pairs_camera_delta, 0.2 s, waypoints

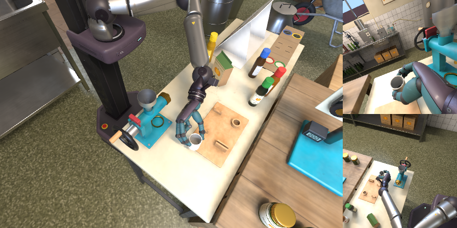R 82 89 610, 32 95 6, -91 32 -28, 39, tips 15 20 124, 24 74 125, 6 74 125, -10 43 56, -22 42 51. Base. Camera 649, 4 -53 -85

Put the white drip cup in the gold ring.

position x=-1 y=-48 z=+47 rotation rx=-1.0 ry=-0.5 rz=+0.0 grip=-14 thumb thumb_x=+1 thumb_y=+13 thumb_z=-2 index index_x=-1 index_y=-7 index_z=-1 middle middle_x=+0 middle_y=-6 middle_z=-1 ring ring_x=+0 ring_y=+0 ring_z=+0 little little_x=+1 little_y=-1 little_z=+1 | base forward=+0 left=+0 turn_left=+0.0
